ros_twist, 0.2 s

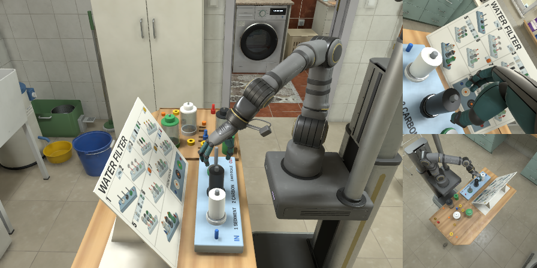R 380 205 159, 4 -8 -100, 94 35 1, 52, tips 13 7 104, 21 71 105, 6 71 105. Base. Camera 408 883 684, 2 -84 -55, -100 -2 0

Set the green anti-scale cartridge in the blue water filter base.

twist: {linear: {x: -0.061, y: -0.184, z: 0.025}, angular: {x: 0.05, y: 0.00, z: 0.42}}
gripper: {position: 0.054}
thumb: {thumb_x: 0.000, thumb_y: 0.000, thumb_z: 0.000}
index: {index_x: -0.005, index_y: 0.007, index_z: 0.000}
middle: {middle_x: 0.000, middle_y: 0.007, middle_z: 0.000}
cmd_vel: {linear: {x: 0.000, y: 0.000}, angular: {z: 0.00}}
